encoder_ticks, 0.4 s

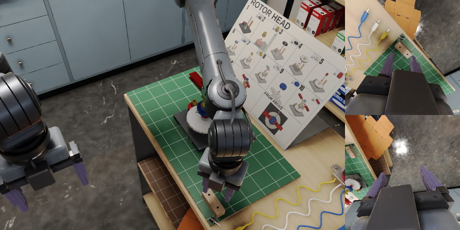R joints -17 7 -18 119 7 -101 13, 313 -168 1127, 0 0 -100, 0 -100 0, 94. L joints -1 3 -17 75 -9 -73 -29, 381 152 944, 0 0 -100, -81 -58 0, 43. Torso joints 785. Base. Camera 644 -109 1619, -58 31 -75, 48 88 0
1856,2130,1842,3407,2127,896,2191,94,2035,2084,1853,2902,1949,1215,1718,43,785,0,0,2048

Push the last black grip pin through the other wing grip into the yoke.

1856,2129,1843,3407,2127,896,2190,94,2170,2060,1796,2664,1926,1327,1660,43,785,0,0,2048
